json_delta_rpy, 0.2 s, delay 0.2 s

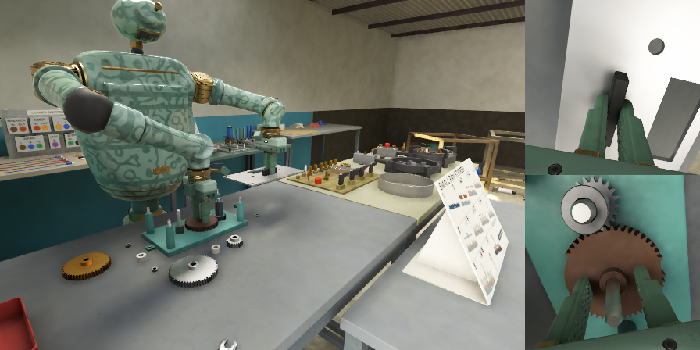R 366 0 43, 0 0 -100, 100 -4 0, 42. L 399 282 143, 0 0 -100, -100 3 0, 11. Base. Camera 1049 -484 399, -64 72 -26, 74 67 1

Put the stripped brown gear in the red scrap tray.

{"right": {"position": {"x": -0.2, "y": 0.0, "z": 0.3}, "grip": 0.13}, "left": {"grip": 0.00}}
